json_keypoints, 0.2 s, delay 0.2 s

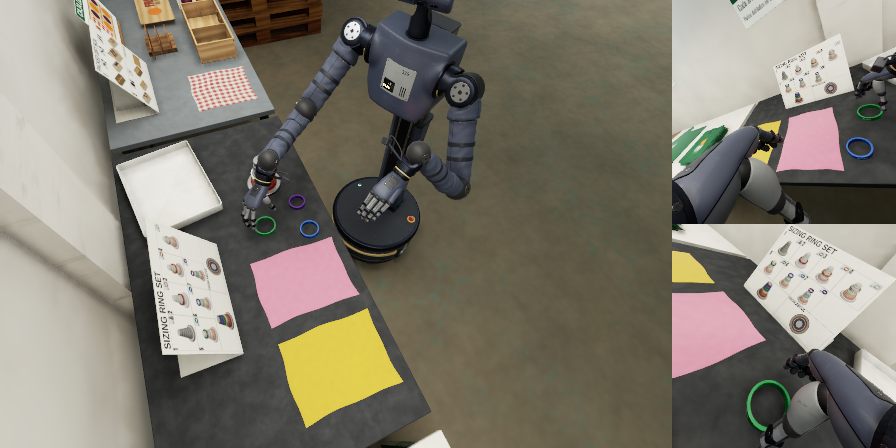R 713 -126 66, 3 21 -98, 100 -1 3, 94, tips 15 -8 124, 21 101 125, 4 101 125, -13 102 122, -27 98 106. L 509 201 243, 17 -17 -97, -98 0 -17, 96, tips 15 12 123, 21 -106 124, 4 -106 125, -13 -107 122, -28 -104 102. Base. Camera 1117 493 1159, -44 -31 -85, -64 77 5
{"right": {"points": [709.7, -151.1, 183.2, 656.5, -125.6, 64.2, 770.2, -126.5, 67.5], "thumb": [15.2, -7.9, 124.3], "index": [21.1, 100.9, 125.5], "middle": [3.8, 100.9, 125.3], "ring": [-12.8, 102.3, 122.0], "little": [-27.2, 97.8, 105.7]}, "left": {"points": [489.1, 221.3, 359.6, 452.3, 200.8, 233.2, 566.6, 200.5, 253.2], "thumb": [15.0, 12.0, 123.1], "index": [21.1, -105.7, 124.2], "middle": [4.0, -106.2, 125.3], "ring": [-12.5, -106.9, 121.6], "little": [-28.1, -104.4, 102.2]}, "base": [0.0, 0.0, 0.000]}

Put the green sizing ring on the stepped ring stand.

{"right": {"points": [709.9, -149.8, 179.5, 657.2, -124.7, 60.2, 770.9, -125.5, 64.0], "thumb": [15.2, -8.0, 124.2], "index": [21.1, 101.0, 125.1], "middle": [3.7, 101.4, 125.3], "little": [-28.1, 100.8, 103.6]}, "left": {"points": [488.7, 221.1, 359.7, 452.1, 200.5, 233.2, 566.3, 200.2, 253.4]}}
